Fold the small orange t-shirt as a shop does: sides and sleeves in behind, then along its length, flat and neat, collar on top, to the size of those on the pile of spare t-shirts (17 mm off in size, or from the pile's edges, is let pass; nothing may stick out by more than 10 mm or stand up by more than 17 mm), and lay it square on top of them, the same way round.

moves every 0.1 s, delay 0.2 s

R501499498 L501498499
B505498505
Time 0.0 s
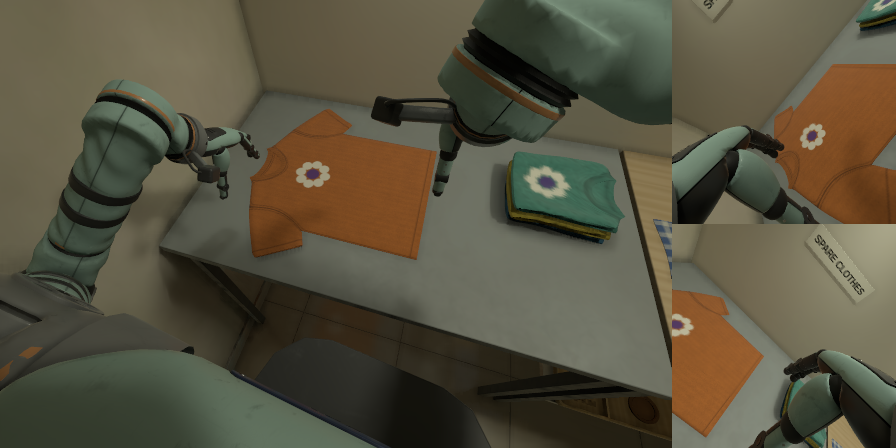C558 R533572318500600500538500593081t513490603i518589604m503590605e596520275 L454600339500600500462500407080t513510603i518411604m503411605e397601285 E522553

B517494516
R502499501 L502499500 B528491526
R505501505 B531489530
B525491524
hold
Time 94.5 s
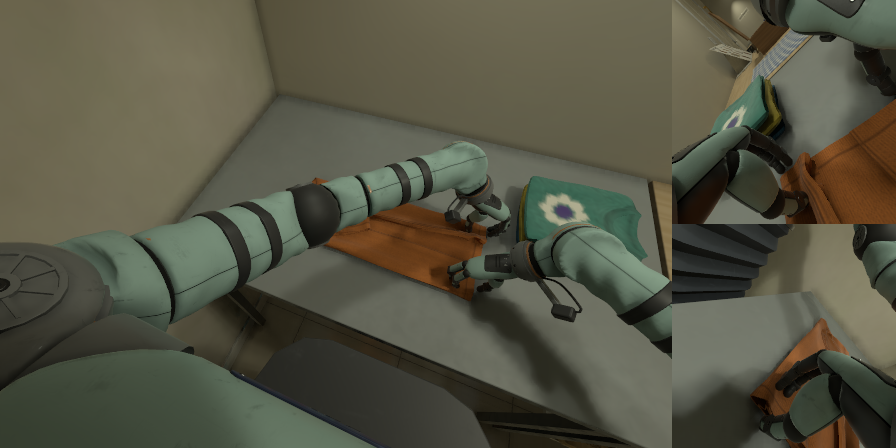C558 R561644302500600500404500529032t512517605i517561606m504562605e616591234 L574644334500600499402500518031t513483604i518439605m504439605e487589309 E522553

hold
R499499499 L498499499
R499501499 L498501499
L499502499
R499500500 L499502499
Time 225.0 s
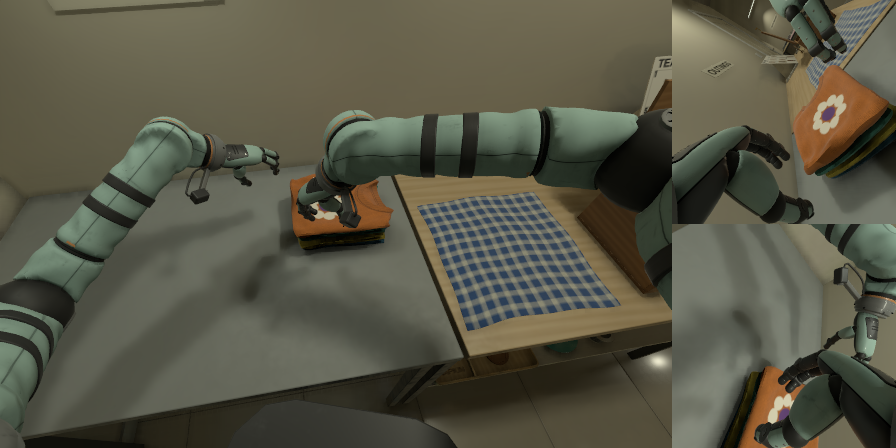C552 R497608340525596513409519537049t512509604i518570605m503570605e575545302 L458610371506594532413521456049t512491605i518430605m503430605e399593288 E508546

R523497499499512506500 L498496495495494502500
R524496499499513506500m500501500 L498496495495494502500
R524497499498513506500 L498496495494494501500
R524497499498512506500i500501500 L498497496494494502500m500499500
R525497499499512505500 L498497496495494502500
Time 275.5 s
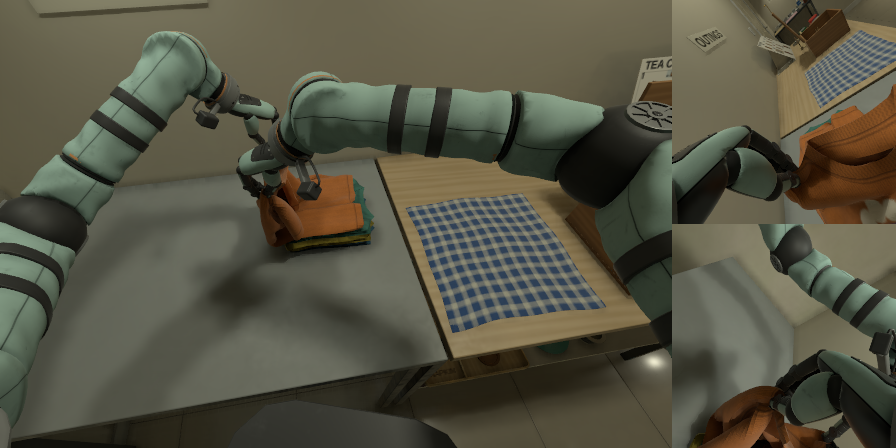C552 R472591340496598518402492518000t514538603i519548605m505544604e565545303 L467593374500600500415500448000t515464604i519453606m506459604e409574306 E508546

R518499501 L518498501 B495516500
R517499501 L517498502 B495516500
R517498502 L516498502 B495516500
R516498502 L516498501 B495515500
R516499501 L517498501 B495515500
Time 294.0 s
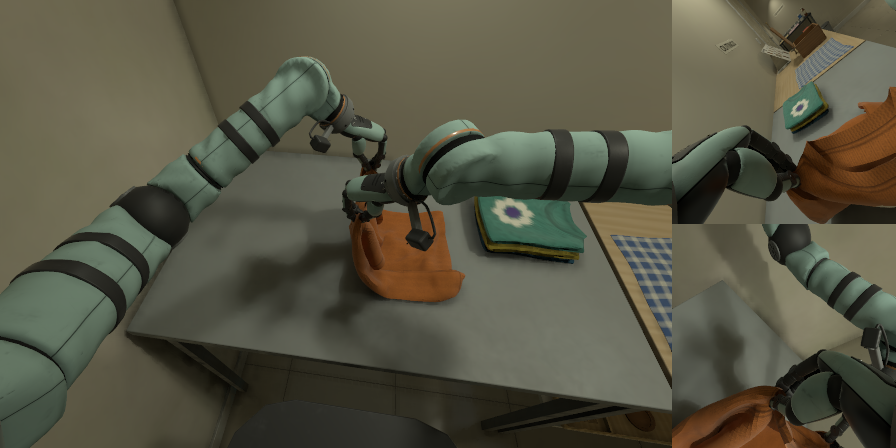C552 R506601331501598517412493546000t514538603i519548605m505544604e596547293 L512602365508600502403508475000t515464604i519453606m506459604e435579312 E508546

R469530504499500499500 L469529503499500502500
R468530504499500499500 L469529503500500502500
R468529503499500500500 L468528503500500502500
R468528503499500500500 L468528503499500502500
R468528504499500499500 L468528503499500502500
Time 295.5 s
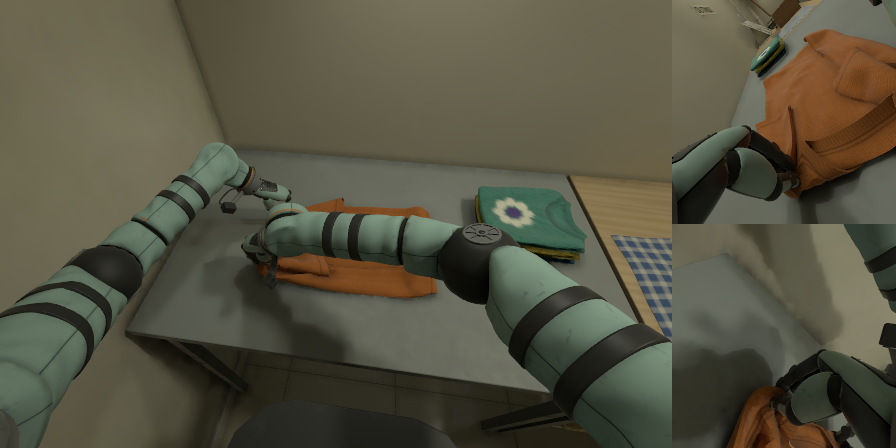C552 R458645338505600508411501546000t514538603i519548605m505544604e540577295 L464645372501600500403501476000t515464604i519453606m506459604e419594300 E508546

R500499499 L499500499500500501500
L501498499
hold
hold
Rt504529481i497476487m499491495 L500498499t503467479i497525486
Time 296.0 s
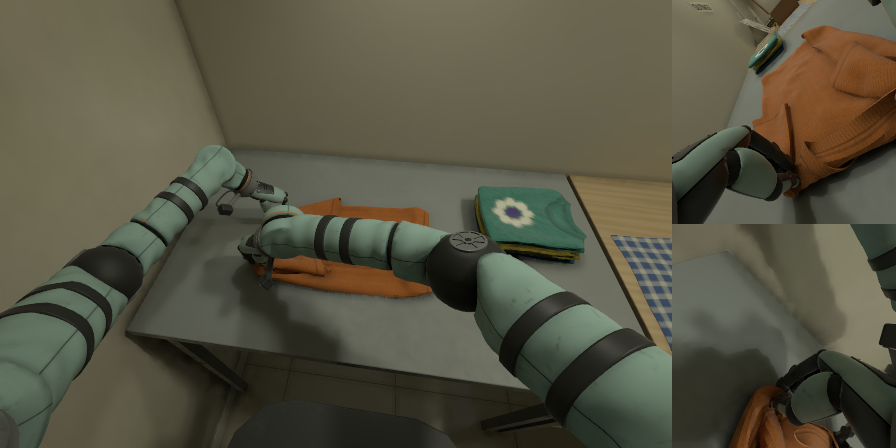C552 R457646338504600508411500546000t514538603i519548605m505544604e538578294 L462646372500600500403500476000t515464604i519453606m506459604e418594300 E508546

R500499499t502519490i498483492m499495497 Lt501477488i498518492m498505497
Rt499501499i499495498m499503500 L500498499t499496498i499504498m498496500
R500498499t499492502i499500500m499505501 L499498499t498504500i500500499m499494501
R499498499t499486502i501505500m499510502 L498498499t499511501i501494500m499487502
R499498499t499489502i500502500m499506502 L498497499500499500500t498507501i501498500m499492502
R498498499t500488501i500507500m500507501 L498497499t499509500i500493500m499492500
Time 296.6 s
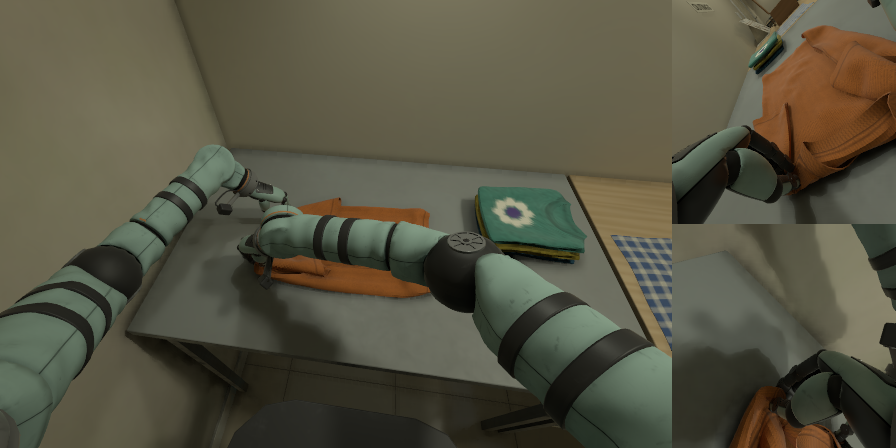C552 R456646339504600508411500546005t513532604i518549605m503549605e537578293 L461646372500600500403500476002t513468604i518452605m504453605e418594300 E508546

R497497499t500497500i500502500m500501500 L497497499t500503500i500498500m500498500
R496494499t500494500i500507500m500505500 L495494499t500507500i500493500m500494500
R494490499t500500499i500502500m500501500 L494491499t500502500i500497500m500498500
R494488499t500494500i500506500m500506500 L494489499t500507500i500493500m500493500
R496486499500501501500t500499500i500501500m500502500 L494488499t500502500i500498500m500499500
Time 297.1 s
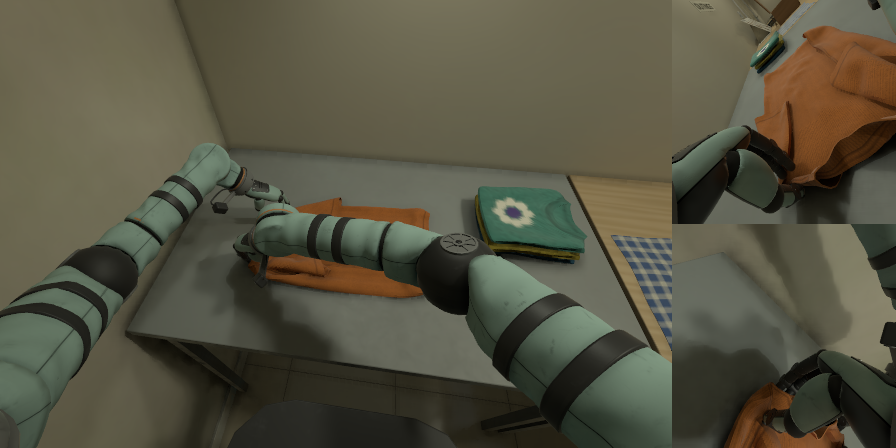C552 R453644339504600508411500546022t512522605i518557605m503556606e534577293 L459644373500600500403500475020t513477604i518445605m503444605e416593300 E508546

R500483498499503501500t500494500i500506500m500507499e503489505 L495485499500497500500t500507500i500493500m500494500
R505480496499506501500t500499500i500502500m500502500 L496482498500494500500t500502500i500498500m500499500
R509476495499507501500t500493500i500507500m500506500 L497480497500493500500t500507500i500493500m500493500
R512474493498507501500t500498500i500502500m500501500e517481511 L497478496500493500500t500502500i500499500m500498500
R514475493498507501500t500493500i500506500m500506500e518479511 L497478495500493500500t500507500i500494500m500493500
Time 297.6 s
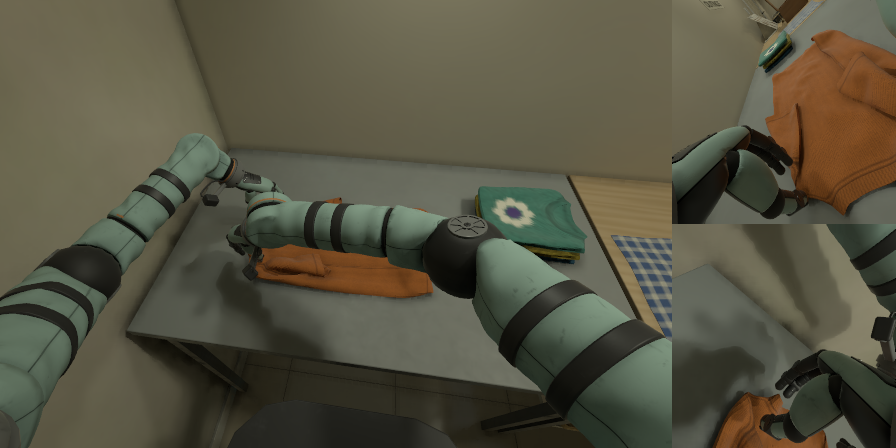C552 R454635338503600506415499553032t512517604i518562605m503562605e538571296 L456636372500600500405500468031t512483604i518439605m503439605e411591298 E508546

R516477493498508501500t500499500i500501500m500501500 L498479494500491500500t500502500i500499500m500498500
R519479493498510501500t500495500i500504500m500505500 L498480493500489500500t500505500i500495500m500495500
R523480492498511501500t500498500i500501500m500502500 L497480492500488500500t500501500i500498500m500499500
R500499499500499500500t501496500i500503500m500503500 L500498499500500500500t500503500i500496500m500497500
hold
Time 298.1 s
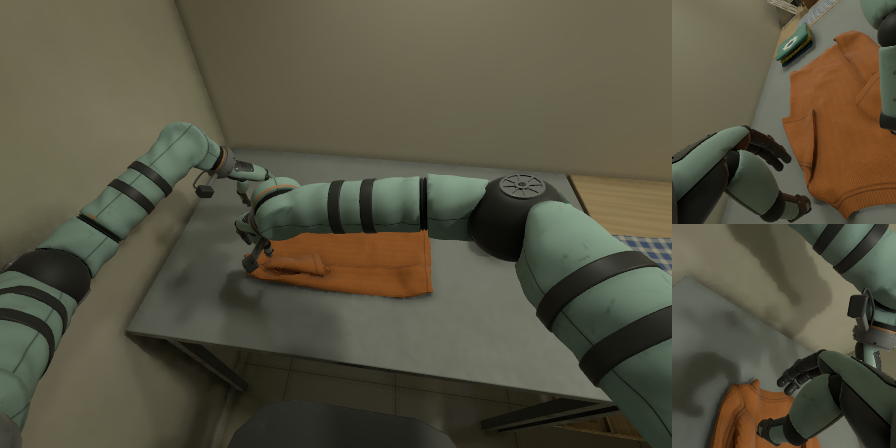C552 R463623335502600503426499567043t512512605i518567605m503567605e550561301 L454628371500600500410500456043t512488604i518433605m503433605e404589296 E508546

hold
hold
hold
hold
Le508508500
Le517518498
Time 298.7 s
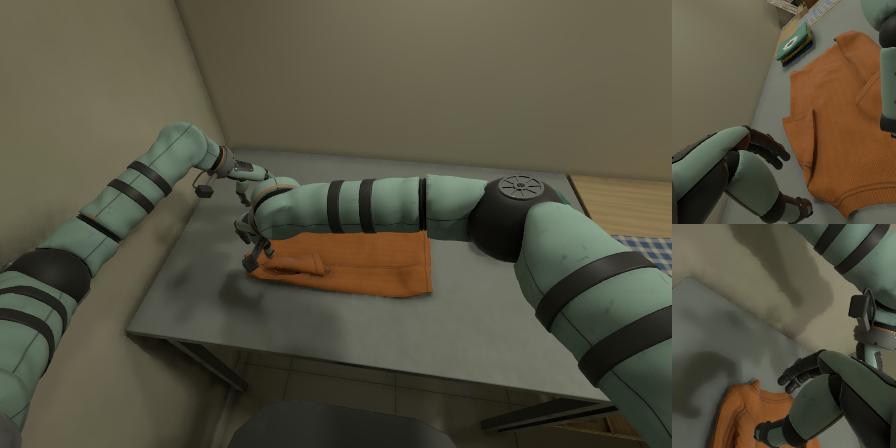C552 R460625336502600504422499563047t513509605i518569605m503569605e547563301 L455628370500600500410500456046t512490604i518431605m503431605e404589296 E508546

Le523523497
Le526522498
Le528520498
Le528516499
hold
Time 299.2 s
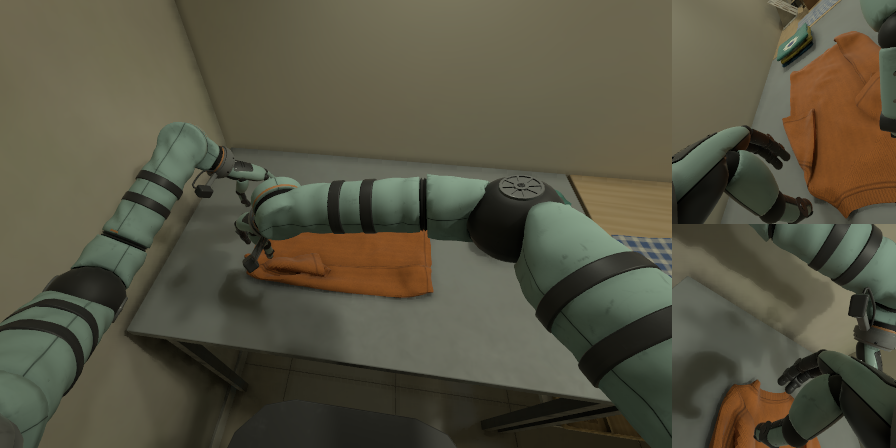C552 R460625335502600504422499563047t513509605i518569605m503569605e547563301 L455628370501600500410501456046t512490604i518431605m503431605e416600294 E508546

hold
hold
R505495498500502500500t500501500 Li500501500
R511492496500505501500 L502497499500499500500
R518488495500507501500 L503496499
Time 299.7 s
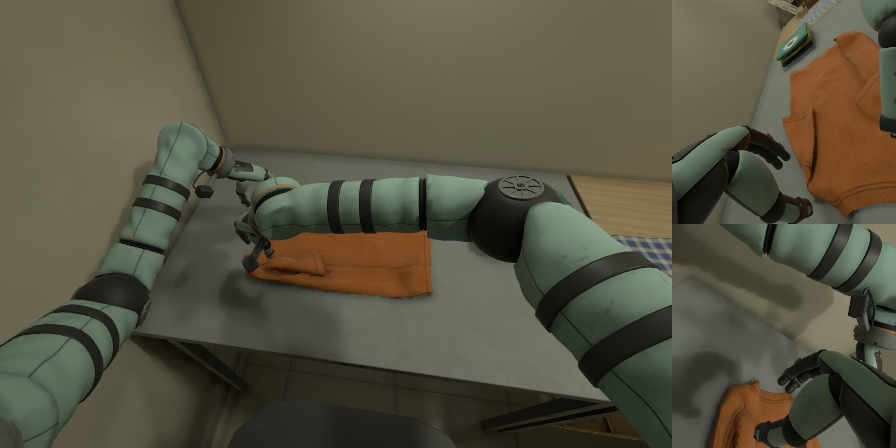C552 R461625335502600503423500564047t513509605i518569605m503569605e548563301 L455628370500600500410500456046t512490604i518431605m503431605e420602293 E508546

R524484494499510501500t500499500i500501500m500501500 L503496498500499500500
R530482492498512501500 L503495498500498500500
R534483491498513501500 L503495499500498500500
R537487491498514500500 L503495499500498501500
R538490492499513500500 L503495499501498501500e505502501
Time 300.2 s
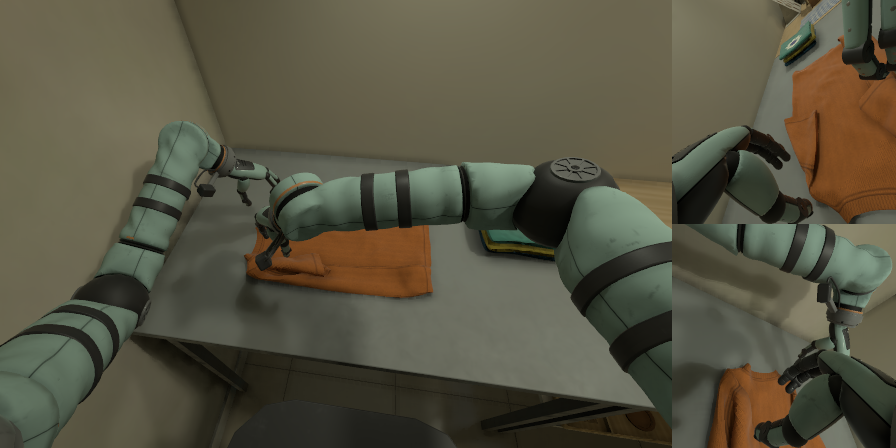C552 R474617332500600502437499578048t513509605i518569605m503569605e562558302 L456626370500600500412500453046t512490604i518431605m503431605e419602293 E508546

R538493492499512500500e530491497 L503495499501498500500
R539495492499511500500e529490496 L503495498500498500500i500499500
R540495492499511499500 L503495499500497500500
R540496493499511499500 L503495499
R541497493500511499500 L503494499500498500500
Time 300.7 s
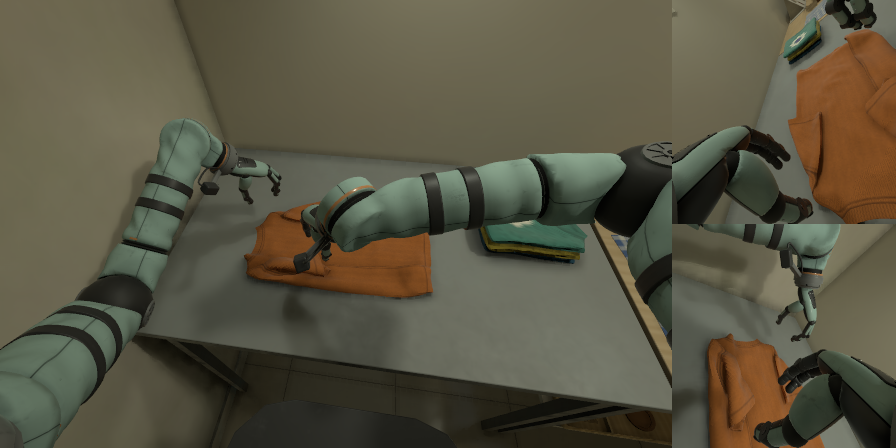C552 R495613329499600501456499590048t513509605i518569605m503569605e579553301 L457624370500600500414500449046t512490604i518431605m503431605e420603293 E508546

R541497494500510499500 L503495499500498500500
R541498494499510500500 L503495498500498500500
R541499494499510500500 L503495498500498500500
R540500495499510499500 L503495499500498500500
R540501496500509499500 L503495499500498500500t501501500
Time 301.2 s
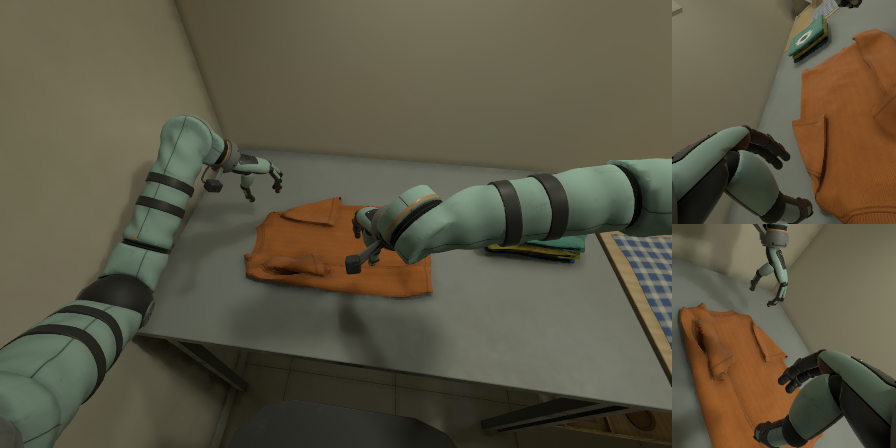C552 R517613326499600501475499597048t513509605i518569605m503569605e596551294 L458623370500600500416500446047t512490604i518431605m503431605e420603293 E508546

R540502497500508499500 L503495499500498500500
R540503498500508499500 L503495499500497500500
R539505499499508500500e523496480 L502495499
R539505500499508500500 L502495499500498500500m500499500
R538505500500508499500 L502495499500498500500
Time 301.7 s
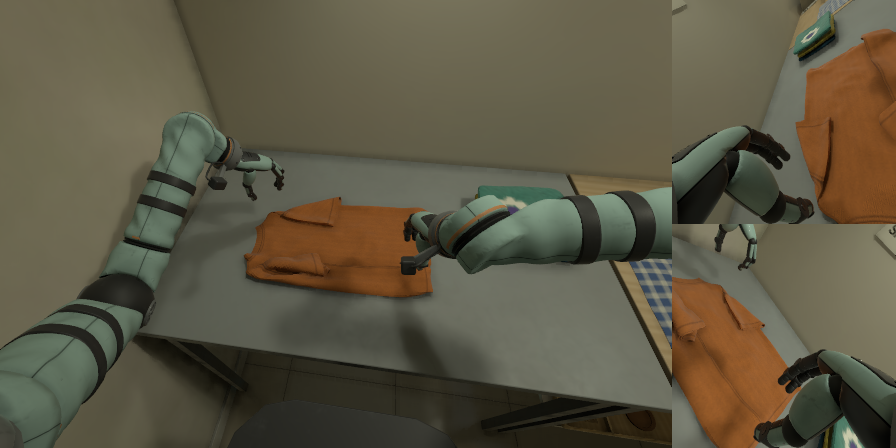C552 R539615325499600500490500600048t513509605i518569605m503569605e611549283 L459621371500600500418500443047t513491604i518431605m503431605e421602294 E508546

R535506500500507499500 L503495499500498500500
R530506501500506500500 L502496499
R524505501500505500500 L501497499501499500500
R516503501500504499500 L501497499
R510501500 L500497499500499500500
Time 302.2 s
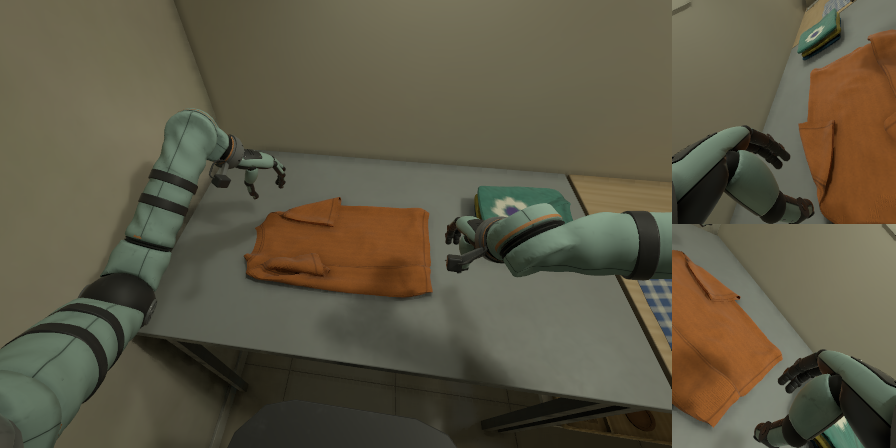C552 R556619326499600500503500600048t513509605i518569605m503569605e620549273 L461619371500600500420500440048t513491604i518431605m503430605e421602294 E508546

R505500499500501500500
R501499499
hold
hold
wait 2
R498499499 L499499498
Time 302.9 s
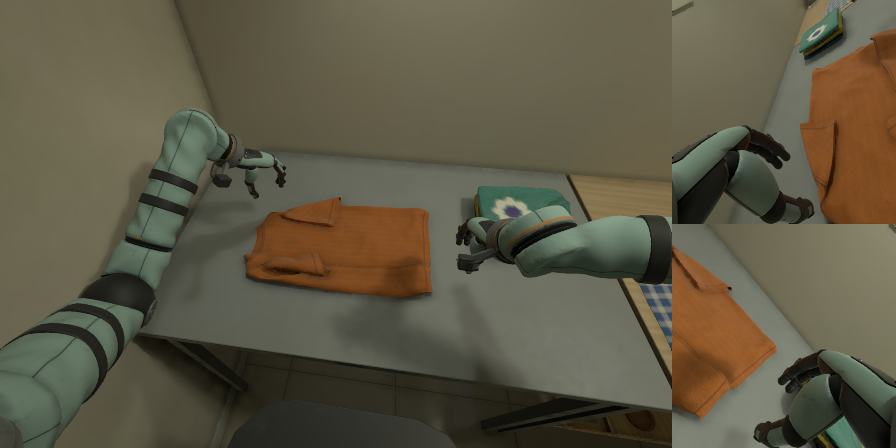C552 R559619326500600500505500600048t513509605i518569605m503569605e621549271 L461619371500600500421500439048t513491604i518431605m503430605e421602294 E508546

hold
hold
hold
R500498502 L501498498500498500500
R499498505 L503498495500495500500m500501500
R498499509 L505499492500493501500
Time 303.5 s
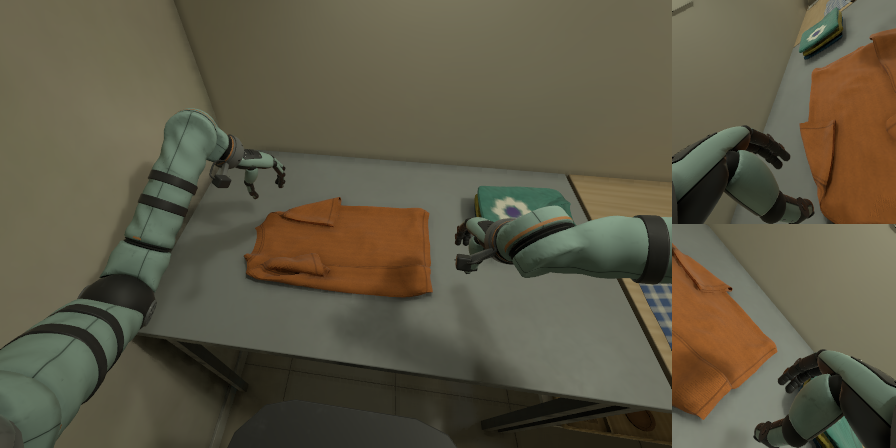C552 R559619327500600500505500600048t513509605i518569605m503569605e621549272 L461619370500600500421500439048t513491604i518431605m503430605e421603294 E508546

R498499512501501500500 L506500490499490501500t500499500i500501500
R497499515 L508501489499487500500
R497499517 L510502487499486500500
R497499518500501500500 L510502486499486500500t500495500i500503500m500502500
R497499518e490499512 L510504486499485500500t500499500i499500500m501500500
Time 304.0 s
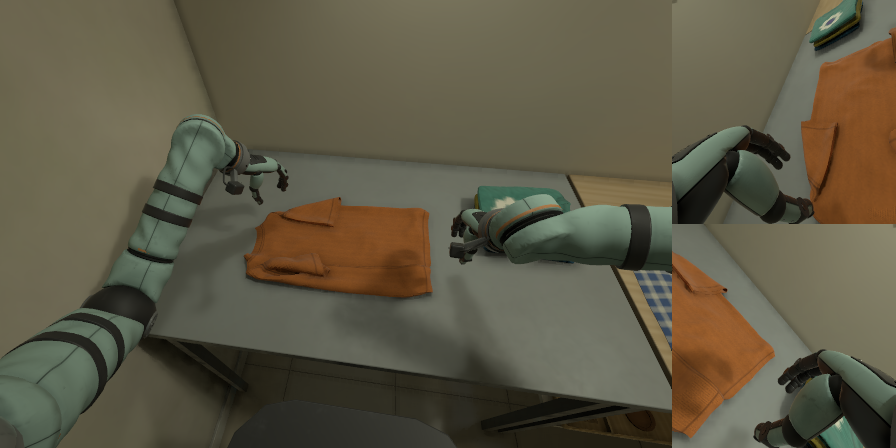C552 R558620334500600500506500600048t513509605i518569605m503569605e618550276 L464620366499600499434499425047t513490604i518431605m503431605e421607289 E508546

R496500517 L510505486499485500500t500495500i500503500m500502500
R496500517 L510505486499485501500t499500500i500501500m500501500e513512489
R497500517 L510505486499485501500
R497501517501501500500 L510507485499485501500t499500500
R497502516 L510507485499485501500m500501500
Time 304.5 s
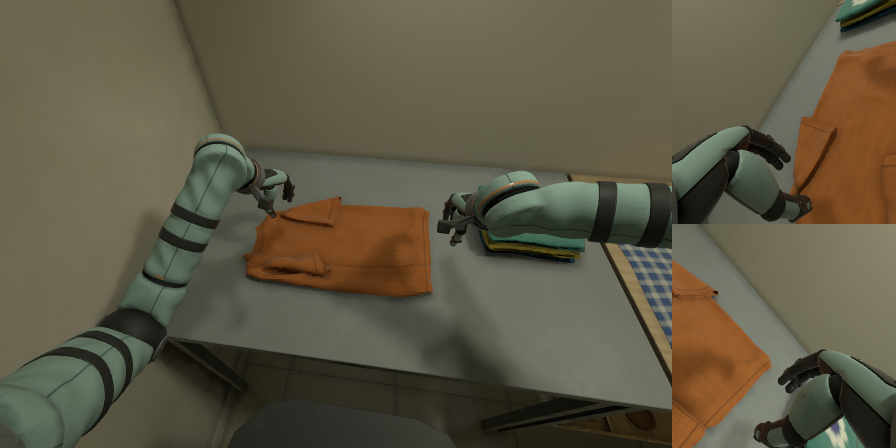C552 R556620344500600500507500600048t513509605i518569605m503569605e613551281 L470623359499600497458497409041t513487604i518434605m503433605e427613283 E508546

R496501516500501499500 L510508485499485500500
R496502516 L510508486500485500500t500499500i500501500m500502500
R496503516501502500500 L510509486499485501500t501500500m500501500
R496504516 L511509484498486501500t501495500i500503500m500502500e514506491
R497505516 L512511483497486500500t500499500i500501500e508504493
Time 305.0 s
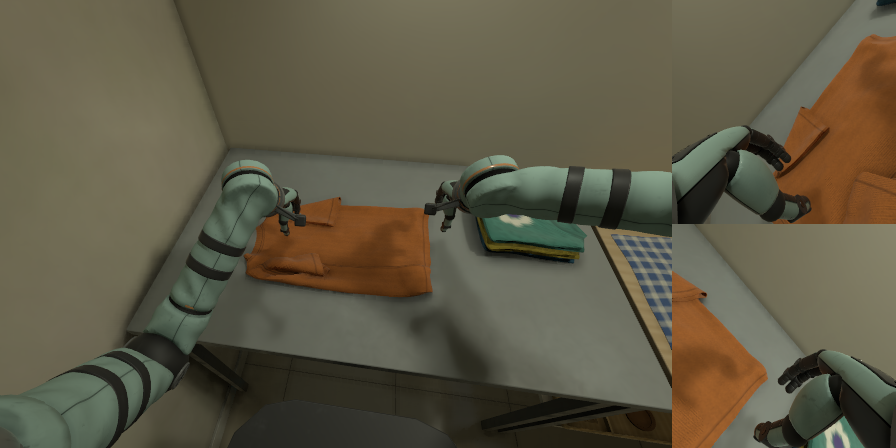C552 R554622354501600500509500600048t513509605i518569605m503569605e607553286 L475628351500600495486495401040t512487605i518434605m503434605e435619277 E508546

R497506516500501500500 L511514484497485500500t500495499i500503499m500502499e505503495
R496507515500502500500 L510517485498486500500t500501500i500501500m500501500e504503495
R496507515 L507519489498489500500e498501498
R496507514501501500500 L503519494498492500500i500499500e492498502
R497506511501501500500 L501518497i500499500e491498502
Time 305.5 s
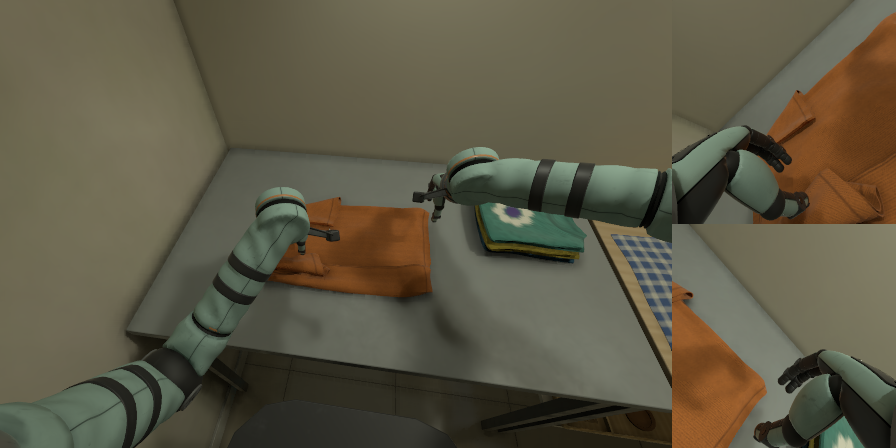C552 R552626363500600499512501599048t513509605i518569605m503569605e600557291 L481636343501600491513491401035t513484604i518437605m503436605e438621273 E508546

R497504508501501500500 L500516498e492499500
R497502505 L499512498
R499501503 L500508499
R500500501
hold
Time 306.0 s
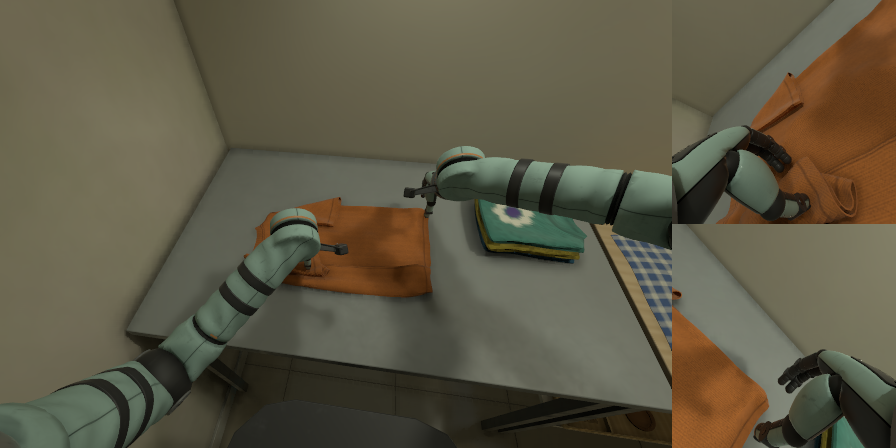C552 R551630368500600500513500599048t513509605i518569605m503569605e596560293 L482646342502599490518490402037t513485604i518436605m503436605e434621273 E508546

hold
R499498499
Lt500498500i500502500m500502500
L499499500t501490498i500506499m500504499
L499499501t502479495i499513497m500507498
L499499501t503468488i499520494m500511496
L499499501t503468486i499521493m501512496
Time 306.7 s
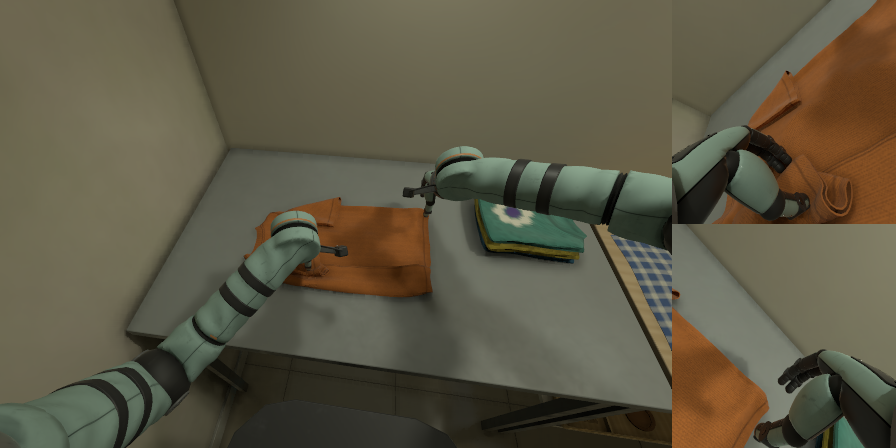C552 R551630369500600500513500599048t513509605i518569605m503569605e595560293 L482647342502599490518489402029t513481604i518439605m503439605e434621273 E508546

L500499501i500516494m501511497
L500499501501500500500t502484493i500514495
L499499501t502485493m500506499
L499499501t502484492i499516494m500507499
L500499501t501484492
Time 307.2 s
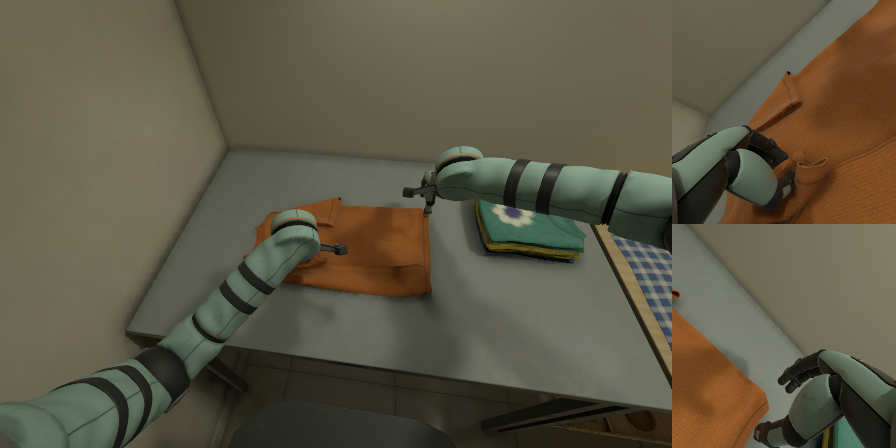C552 R551630369500600500513500599048t513509605i518569605m503569605e595560293 L482647343502600490518490402000t515461599i518450603m504450602e434620274 E508546

L500499501t502482491i499518493m500508498
L499499501i499519492m500508497
L499499501501499500500t502480489i498520491m500509496
L499499501t502477487i498522490m500510496
L500499501t502477486i498522489m500510495
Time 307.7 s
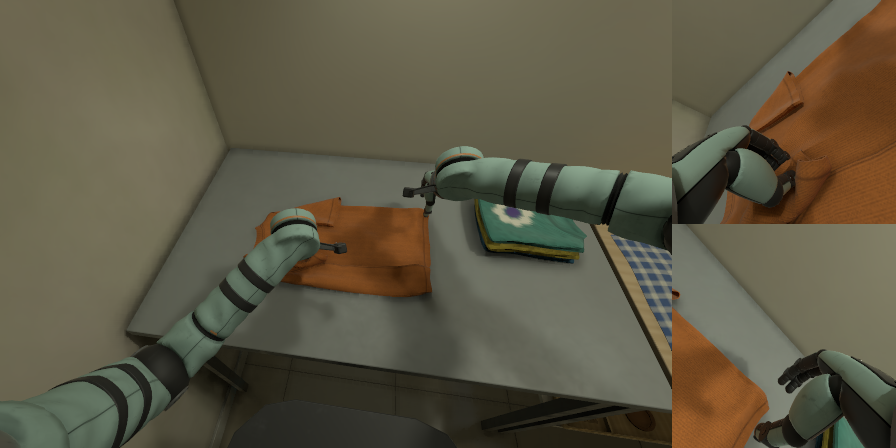C552 R551630369500600500513500599048t513509605i518569605m503569605e595560293 L481647345502600491518490402000t515461600i518450604m504452604e433620274 E508546

L500498502t502476485i497523489m500510495
L499498502i499524488m501511495
Lt503476485
Lt503475485
L500499499
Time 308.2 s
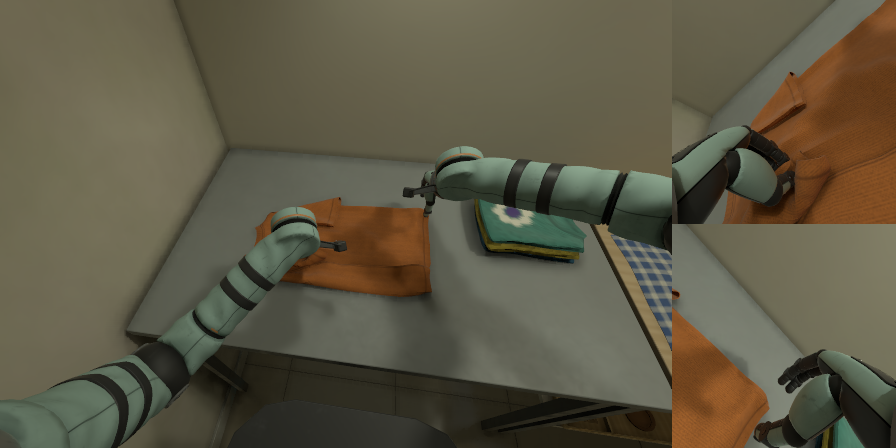C552 R551630369500600500513500599048t513509605i518569605m503569605e595560293 L481647346502600491519491402000t515461601i517450605m503453604e433620275 E508546

Li499524488
hold
Lt503474484i499525487
Lm500511494
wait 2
L499496500501499500500
L498493502501498500500
L498489504501496500500
L497487506502494501500
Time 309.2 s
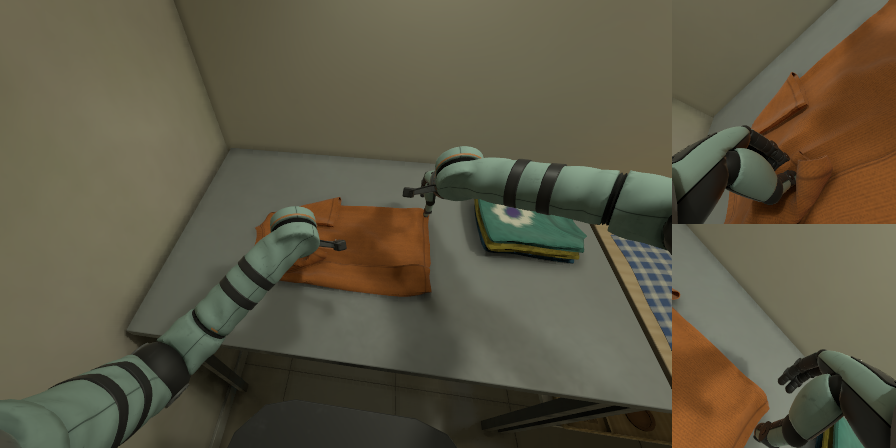C552 R551630369500600500513500599048t513509605i518569605m503569605e595560293 L481646346502600492520492402000t515461601i518450605m505453604e434620275 E508546

L496488508503493501500
L496491509503492501500
L495495509502491501500e505496508
L495498509501491500500e500494511
L495499509501491500500e498493512
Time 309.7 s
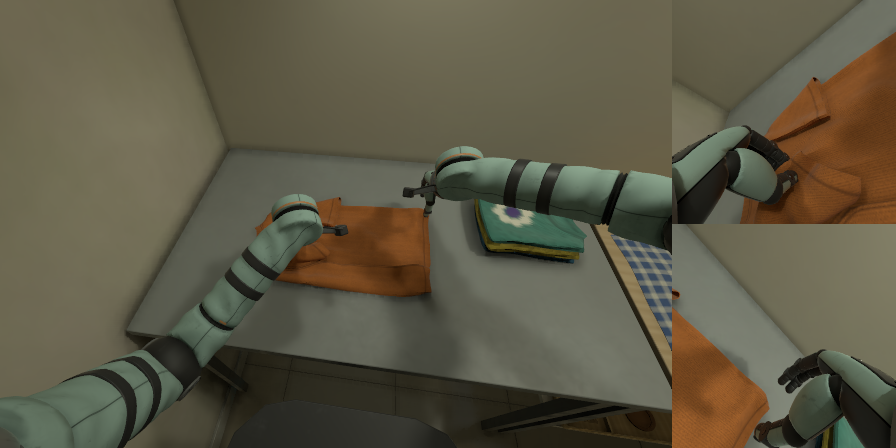C552 R551630369500600500513500599048t513509605i518569605m503569605e595560293 L479641351501600496533496406000t515461601i518450605m505453604e438618278 E508546

L495499509502491501500e501494510
L495499509502491501500
L495499509502491501500
L496501509502491501500
L496504508501492501500e502494509
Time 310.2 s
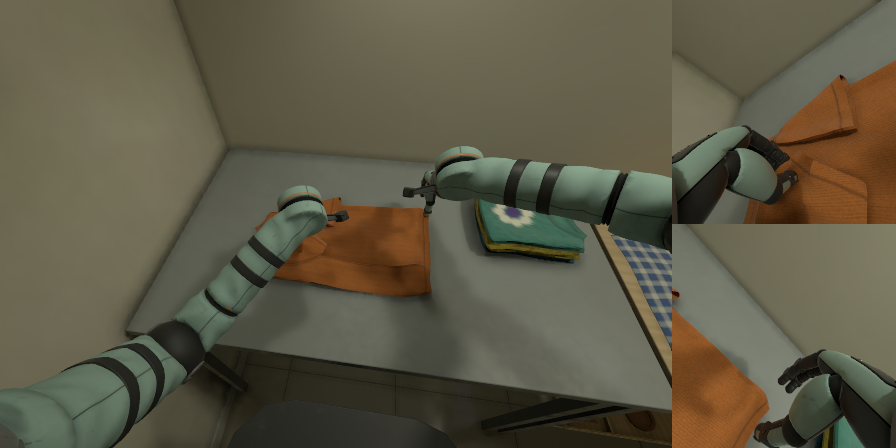C552 R551630369500600500513500599048t513509605i518569605m503569605e595560293 L476642357501600499549498413000t515461601i518450605m505453604e439616282 E508546

L497505506501493500500e498493510
L496505505501495500500e498494508
L497503504501496500500e500496506
L499501502
L499500500500499500500
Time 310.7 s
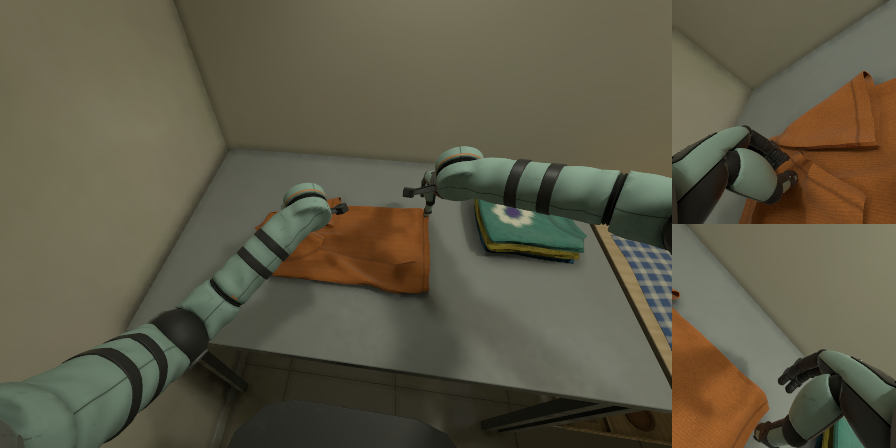C552 R551630369500600500513500599048t513509605i518569605m503569605e595560293 L475645361500600500559500420000t515461601i518450605m505453604e440613286 E508546

hold
hold
L500498500t503475484
L499498501t501482490i499520491m499508496
L498499501t499498499i500509497m499501499
L498499501t498510503i500500499m499496501
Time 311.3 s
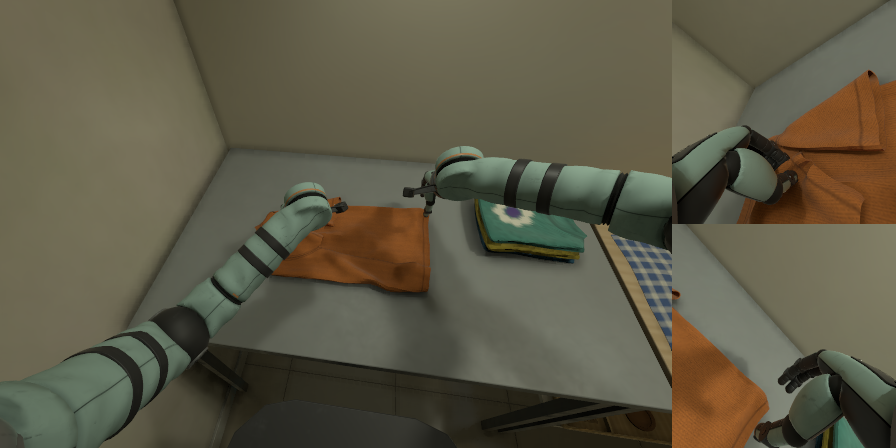C552 R551630369500600500513500599048t513509605i518569605m503569605e595560293 L474645361500600500560500420000t515461601i518450605m505453604e440613286 E508546

L498498501t498515503i501497500m500493501
L498498501t498513503i500497500m500495501
L497497502t499512502i500493501m500493501
L496495503t500504500i500497500m500498500
L496492503500501500500t500505500i500494500m500494500
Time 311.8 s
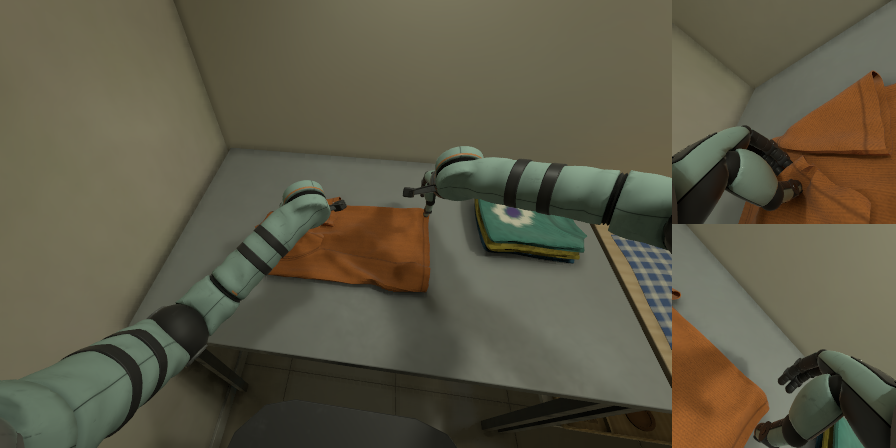C552 R551630369500600500513500599048t513509605i518569605m503569605e595560293 L474645363500600500560500420014t513474604i518448605m503447605e439613287 E508546

L496489503500502500500t501500500i500499500m500499500
L497488504500504500500t500505500i500494500m500494500
L498489504500506500500t500502500i500498500m500498500
L499488505501509500500t500505500i500495500m500496500
L499486506501513500500t500502500i500499500m500499500
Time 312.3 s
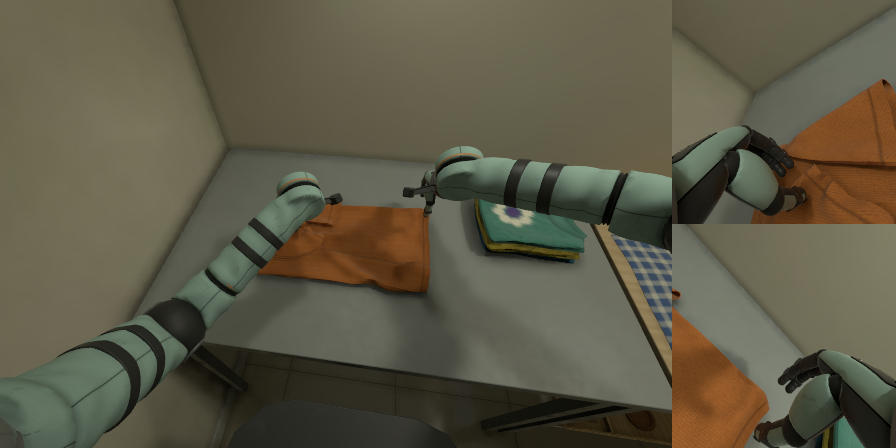C552 R551630369500600500513500599048t513509605i518569605m503569605e595560293 L472641365500600500556500417026t513480605i518441605m503441606e437611289 E508546

L499485506500515500500t500503500i500497500m500497500
L500484507500515500500
L501484508500514500500t500502500i500498500e486487512
L501484508500514500500t500502500i500498500m500498500e487486512
L500484508500515500500i500499500
